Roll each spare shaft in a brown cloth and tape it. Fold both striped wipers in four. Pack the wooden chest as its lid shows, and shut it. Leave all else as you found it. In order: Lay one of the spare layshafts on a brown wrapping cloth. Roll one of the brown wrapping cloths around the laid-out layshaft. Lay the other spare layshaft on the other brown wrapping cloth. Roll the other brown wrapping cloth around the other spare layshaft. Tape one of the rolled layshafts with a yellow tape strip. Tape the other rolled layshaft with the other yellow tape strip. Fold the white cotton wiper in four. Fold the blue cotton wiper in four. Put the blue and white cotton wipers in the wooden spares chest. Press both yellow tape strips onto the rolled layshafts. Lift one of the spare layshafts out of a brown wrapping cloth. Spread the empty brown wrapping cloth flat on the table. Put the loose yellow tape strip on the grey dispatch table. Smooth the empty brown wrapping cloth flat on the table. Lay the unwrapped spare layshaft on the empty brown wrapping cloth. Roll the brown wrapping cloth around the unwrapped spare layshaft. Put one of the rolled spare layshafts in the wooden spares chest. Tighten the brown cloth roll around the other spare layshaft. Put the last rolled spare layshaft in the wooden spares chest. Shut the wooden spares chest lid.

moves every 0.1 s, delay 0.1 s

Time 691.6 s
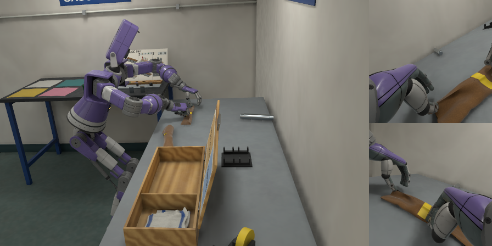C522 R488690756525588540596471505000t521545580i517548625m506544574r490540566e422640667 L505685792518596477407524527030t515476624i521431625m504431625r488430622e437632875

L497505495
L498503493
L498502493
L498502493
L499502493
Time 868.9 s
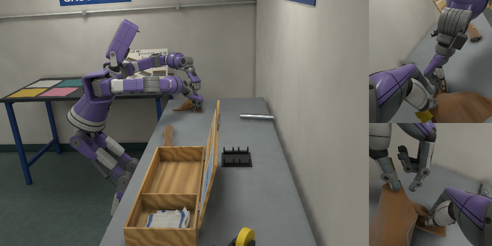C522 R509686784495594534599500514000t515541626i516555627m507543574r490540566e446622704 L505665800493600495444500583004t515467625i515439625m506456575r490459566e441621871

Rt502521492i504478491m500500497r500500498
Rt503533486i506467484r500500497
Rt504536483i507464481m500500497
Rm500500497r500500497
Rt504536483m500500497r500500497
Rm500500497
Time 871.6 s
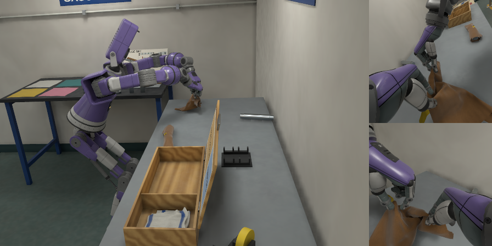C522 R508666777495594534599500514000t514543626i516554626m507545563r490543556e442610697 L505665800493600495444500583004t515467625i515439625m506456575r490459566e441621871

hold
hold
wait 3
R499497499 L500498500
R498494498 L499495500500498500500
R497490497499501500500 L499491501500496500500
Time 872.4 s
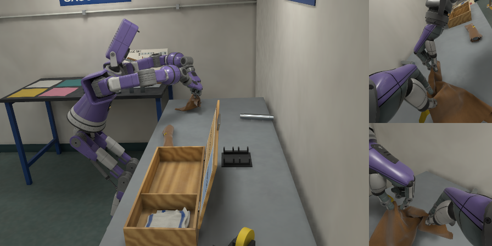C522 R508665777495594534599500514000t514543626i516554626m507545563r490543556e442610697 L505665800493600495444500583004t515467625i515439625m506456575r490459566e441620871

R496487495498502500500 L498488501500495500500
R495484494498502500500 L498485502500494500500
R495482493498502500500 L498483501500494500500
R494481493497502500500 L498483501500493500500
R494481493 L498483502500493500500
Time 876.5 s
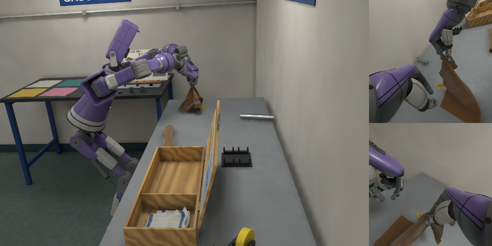C522 R503645769498597526600500507000t514543626i516554626m507545563r490543556e435597692 L502646801494600493425500566004t515467625i515439625m506456575r490459566e437612874

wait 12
Li500498501
Lt500508502i500489503m499499505r500501503
Lt500523502i500477502m498491529r500503519
Lt500537500i503465500m497464547r498481546
Lt500537497i503471498m498441542r496448552
Li505478496m499447521r497434534
Lm501475503r499451510
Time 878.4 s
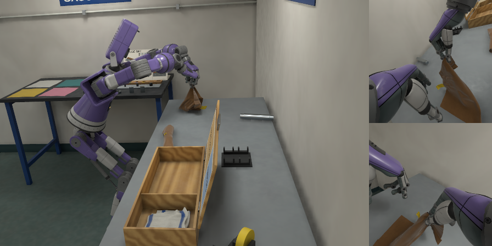C522 R503645769498597526600500507000t514543626i516554626m507545563r490543556e435597692 L502646801494600493425500566071t515501626i517405627m503425622r488444612e437612874

Lm501490499r501479499
Lr501493498
Lt500494501i500505501m500503500r500499499
R500501499 L501502501500498500500t500488501i500511501m500512500r500506499
R500503497500501500500 L502504503500496500500t500484501i500515501m500513500r500511500e498496501
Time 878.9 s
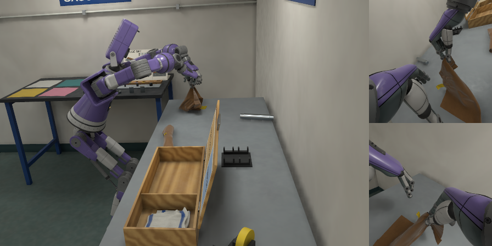C522 R503645769498597526600500507000t514543626i516554626m507545563r490543556e435597692 L502646801494600493425500566096t515511623i521396625m504396625r488395622e437612874

R500505495499501500500 L504508505500493500500t500487500i500512500m500513500r500512500e498499502
R500506494 L505510506500491500500t500488500i500511500m500512500r500512500e497499503
R500507493498500500500 L506514506500489500500t500486500i500511500m500512500r500512500e498502503
R500509491 L507516506500487500500t500492500i501511500m500511500r500512500
R500509491498501500500 L507519504500486500500t500495500i501504500m500505500r500511500
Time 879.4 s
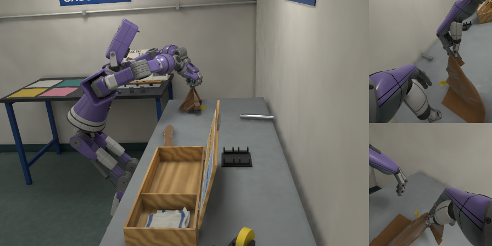C522 R503648766498597524600501506000t514543626i516554626m507545563r490543556e435598691 L505652804495600493416500554053t515487624i521418626m504418625r488414622e436613875

R500510491 L507519501500487500500t500502500m500501500r500505500
R500509491498501500500 L506520499501487500500t501493500i500503500m500501500r500504500
R501509491 L506522498501487500500t501500500i500502500
R501509491498501500500 L505522496501488499500t500496500i500503500r500501500
R500510491 L505521494501489499500t500501500m500501500
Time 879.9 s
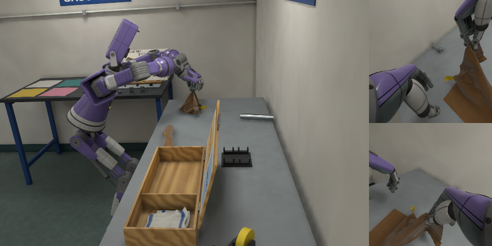C522 R503653762498598522600500505000t514543626i516554626m507545563r490543556e435599689 L508661804497600492406500534044t515482624i521423626m504423625r488423622e437614874

R500510491498501500500 L504520491501489500500
R500509491 L503520490500490500500
R500508491498500500500 L502519490500491500500e508501489
R500507493 L502516491501493499500e508501490
R500505495499501500500 L502511493501495499500
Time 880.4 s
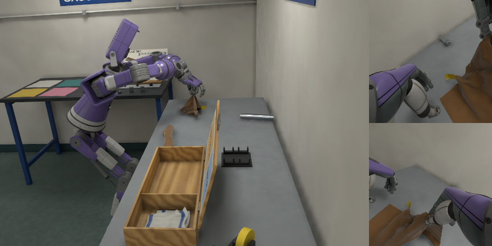C522 R503658757499598519600500504000t514543626i516554626m507545563r490543556e434601686 L510672800498600493401500515044t515483624i521424626m504423625r488423622e443617868

R500504496499501500500 L501508495500496500500
L501504497
L500502499
hold
hold
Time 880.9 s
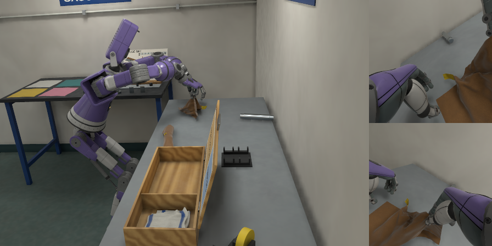C522 R503659755499598518600500503000t514543626i516554626m507545563r490543556e434602686 L511675798499600493401500511044t515483624i521424626m504423625r488423622e444618867

hold
hold
hold
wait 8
L500502499501500500500
L501505497
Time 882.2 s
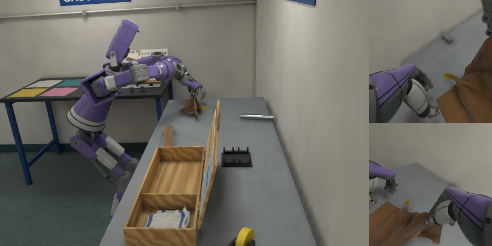C522 R503659755499598518600500503000t514543626i516554626m507545563r490543556e434602686 L511675798499600493401500511044t515483624i521424626m504423625r488423622e444618866

L501509496502500500500
L500512495502500500500
L500515495503500499500
L500517495503500499500
L501518496503500499500
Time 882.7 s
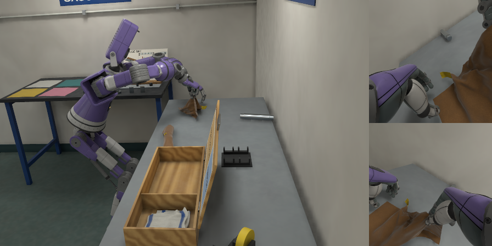C522 R503659755499598518600500503000t514543626i516554626m507545563r490543556e434602686 L511680796499600496401500511044t515483624i521424626m504423625r488423622e446619864

L500518498503500500500
L500517499e503503495
L500514499
L500511500
L500508500
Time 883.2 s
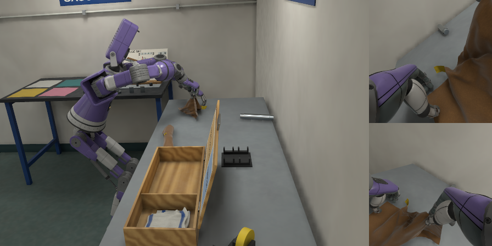C522 R503659755499598518600500503000t514543626i516554626m507545563r490543556e434601686 L511689795499600500401499511044t515483624i521424626m504423625r488423622e448623861

hold
Li500499500
hold
Lt500499500
Lt500497500i500502500m500502500r500503500
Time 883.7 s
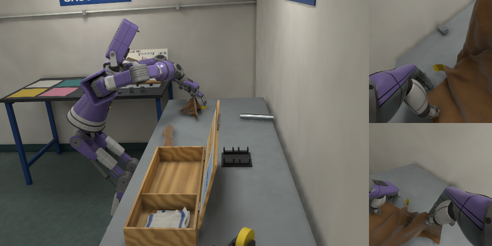C522 R503659755499598518600500503000t514543626i516554626m507545563r490543556e434601686 L511690795500600500401500511044t515483624i521425625m504424625r488423622e448623861

L499503501t500495500i500504500m500505500r500505500
L497503501r500505500
Lt500495500i500505500m500504500r500505500
L497503501t500495500i500505500m500504500r500505500
L497503501i500505500m500504500r500505500
L497504501t500495500i500505500m500504500r500505500
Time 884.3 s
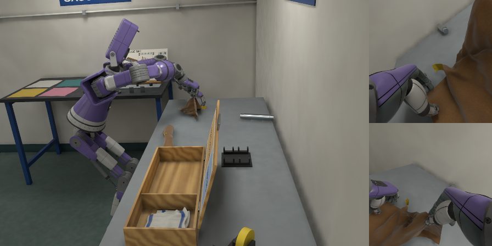C522 R503659755499598518600500503000t514543626i516554626m507545563r490543556e434601686 L510690795500600500401500511035t515479624i521429625m504429625r488430622e448623861

L497504501t500495500i500505500m500504500r500505500
L496504501t500495500i500505500m500504500r500505500
L496504501t500495500i500505500m500504500r500505500
L497504501t500495500i500505500m500504500r500505500
L497504501t500495500i500506500m500504500r500505500
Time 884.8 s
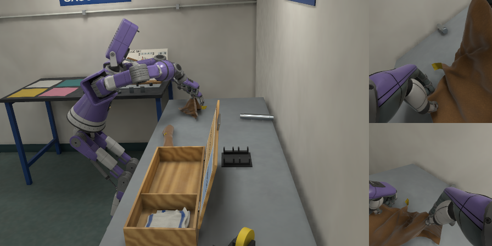C522 R503659755499598518600500503000t514543626i516554626m507545563r490543556e434601686 L509690795500600500401500511022t515473625i521435626m504436625r488438622e447623862

L497504501t500495500i500506500m500504500r500506500
L496504501t500494500i500506500m500504500r500506500
L496504502t500494499i500506499m500505500r500506500
L497504502t500494499i500507499m500505500r500506500
L497504501t500494500i500506500m500505500r500506500
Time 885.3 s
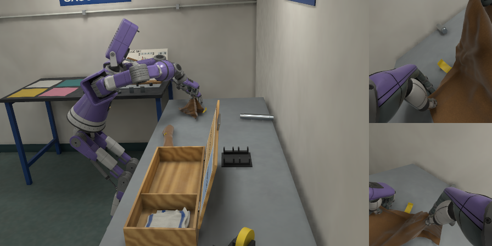C522 R503659755499598518600500503000t514543626i516554626m507545563r490543556e434601686 L507690795500600500401500511009t515467625i521443626m504442625r488446622e447623863

L497503501i500504500m500505500r500505500
Lt500495500i500505499m500505500
L499504501t500494500i500505499m500505500
Lt500494500m500505500
Lt500493500
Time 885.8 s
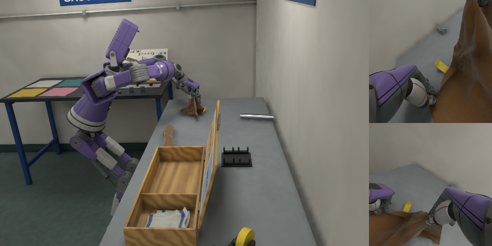C522 R503659755499598518600500503000t514543626i516554626m507545563r490543556e434601686 L506690796500600500401500511000t515462625i522449626m504450625r488453622e447623863

Lt501491497i499506498m500503499
Lt502478491i498514494m500506496
Lt504465484i497521490m501511494
R500499499 L500501502t504462483i496522489m501512494
R498498498499501500500 L499497502
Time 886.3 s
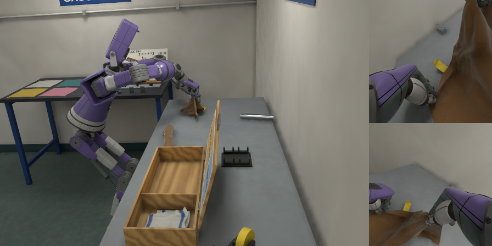C522 R503659755499598518600500503000t514543626i516554626m507545563r490543556e434601686 L506689796500600500401499511000t515460626i523449626m505452626r488453622e447623863

R496496496497502500500 L499491502
R494494496496502500500 L498484502
R492492495496502500500 L497479503
R491491495497502500500 L497477503e496487505
R491490494498503500500e493489498 L497475503e496486505
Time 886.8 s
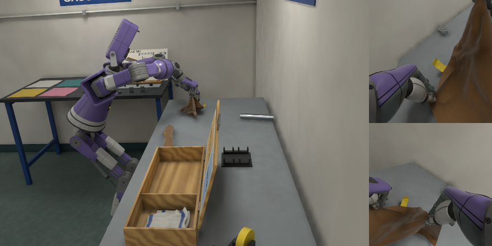C522 R501657753500599513600500501000t514543626i516554626m507545563r490543556e433599685 L505684797500600500401499511000t515458626i522447626m504451626r488453622e445621865

R491490494498502501500 L497475503e496488505
R492489495498502501500 L497475503e495489504
R492490496498501501500 L497478504e495488504
R492489496498501500500 L496477504e495489504
R493487496498502500500 L496475504
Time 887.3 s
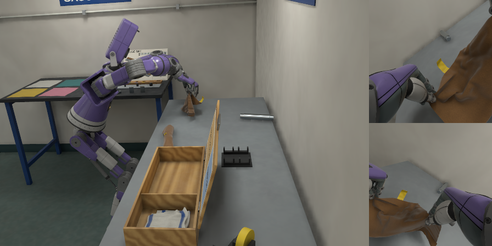C522 R497652750500600510600501497000t514543626i516554626m507545563r490543556e429594684 L503672798500600500401500511000t515458626i522447626m504451626r488453622e443614867

R493486497498502500500 L496474504
R493488498498502500500 L495477503
R494487498 L495476503
R494487498499501499500e497499497 L495476502
R494487499498501499500e498500497 L495476502
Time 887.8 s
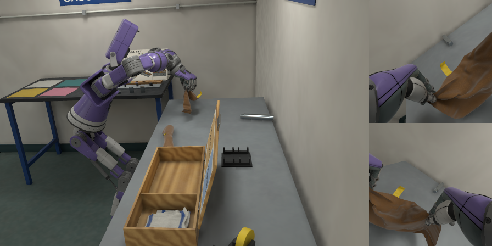C522 R493644748501600507600500494000t514543626i516554626m507545563r490543556e426591683 L501658800500600500401500511000t515458626i522447626m504451626r488453622e440609870

R494488499498501499500e498500498 L495477501500500499500
R494487499498501499500e498499498 L495476501500500498500
R494487499498501498500e498500498 L494477501500500498500
R494486499e498499498 L494475501500500498500
R495487499499501499500e499500499 L493477501500500498500
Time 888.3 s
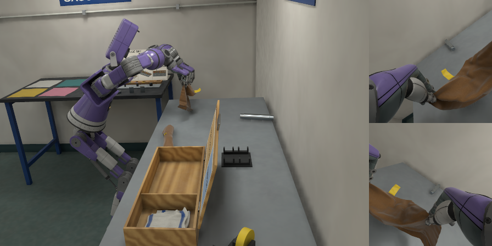C522 R490638748504600504600497492000t514543626i516554626m507545563r490543556e425590682 L498646801502600500401502511000t515458626i522447626m504451626r488453622e438605871

R495486500499501499500e499499500 L494475501
R495487500498501499500 L493477501500500498500
R495485500498501498500e500500500 L493476501500500498500
R496486500e501501500 L493476501499500498500
R496488500499501499500e502501501 L494478501499500498500
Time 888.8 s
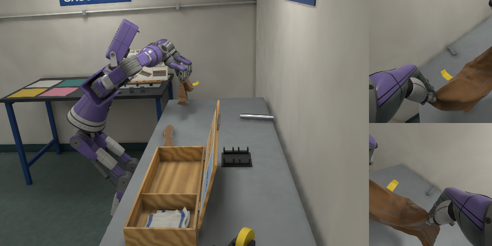C522 R488631747506600501599494491000t514543626i516554626m507545563r490543556e425590681 L495634801506600500401506511000t515458626i522447626m504451626r488453622e435601871

R497489500498501499500e502500502 L495481501e499499500
R498491501e502502501 L496486501500500499500e501501499
R499494500e503503501 L497491500
R500497500500501500500e502502500 L498494500
R500499500
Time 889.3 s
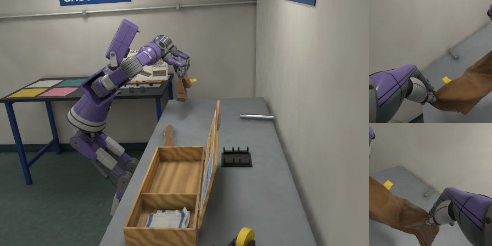C522 R486626747508600499599492490000t514543626i516554626m507545563r490543556e426591682 L492625801508600499401508511000t515458626i522447626m504451626r488453622e434599871

hold
hold
hold
hold
hold
